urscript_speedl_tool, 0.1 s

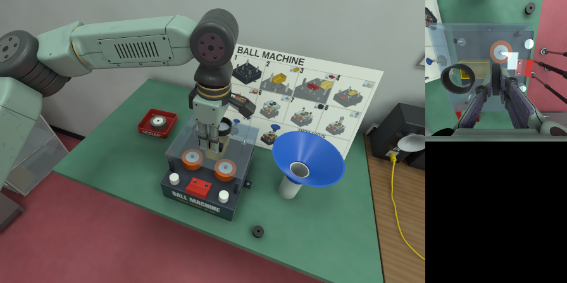R 9 389 345, 0 100 0, -36 0 -93, 14. Base. Camera 556, 2 75 67, 100 -3 0

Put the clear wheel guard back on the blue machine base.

speedl(in_tool([0.001, 0.000, 0.026, 0.00, 0.00, 0.00]), a=5)
rq_move(255)
set_base([0.000, 0.000, 0.00])
